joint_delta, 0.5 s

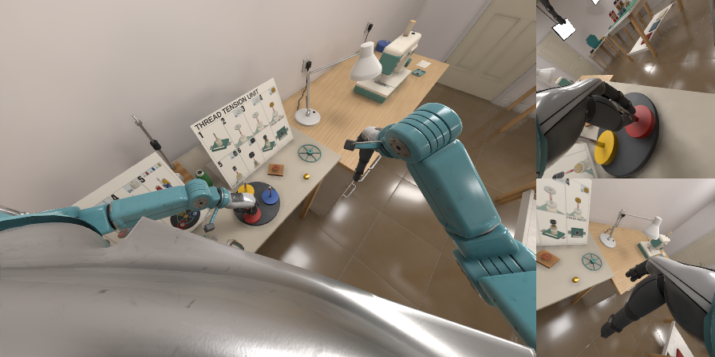R joints 43 24 -44 120 21 -105 51, 456 -123 1143, 0 0 -100, 100 0 0, 96, tips 15 -12 123, 21 106 124, 4 106 125. L joints 3 49 -45 111 46 -33 -16, 310 162 906, 7 -10 -99, -57 82 -12, 0, tips 16 -44 123, 25 -56 126, 6 -50 123. Torso joints 488. Base. Head 17 58. Camera 89 21 1531, 51 16 -84, 30 -95 0

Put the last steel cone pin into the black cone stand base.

L500499500498498500500525t499515502i499488500m501482502 B500500500
